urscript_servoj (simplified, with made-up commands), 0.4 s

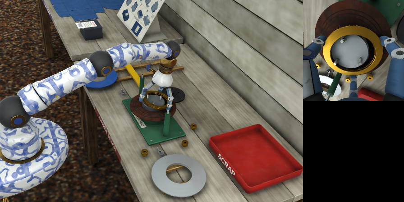R joints -7 66 7 35 -3 89 19, 653 111 105, -18 2 -98, 97 -13 -18, 126, tips 0 -72 147, 60 34 147, -62 36 147. Torso joints 496. Base. Camera 73 -1022 1063, 35 71 -61, 92 -40 6
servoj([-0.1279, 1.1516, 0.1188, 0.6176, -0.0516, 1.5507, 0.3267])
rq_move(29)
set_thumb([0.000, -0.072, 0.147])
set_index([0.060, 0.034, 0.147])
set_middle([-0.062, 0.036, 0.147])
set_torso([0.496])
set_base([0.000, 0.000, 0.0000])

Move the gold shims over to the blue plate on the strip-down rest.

servoj([-0.1623, 0.7991, 0.1162, 1.0665, -0.0877, 1.2865, 0.3349])
rq_move(56)
set_thumb([0.000, -0.056, 0.149])
set_index([0.038, 0.024, 0.149])
set_middle([-0.039, 0.021, 0.149])
set_base([0.000, 0.000, -0.0001])
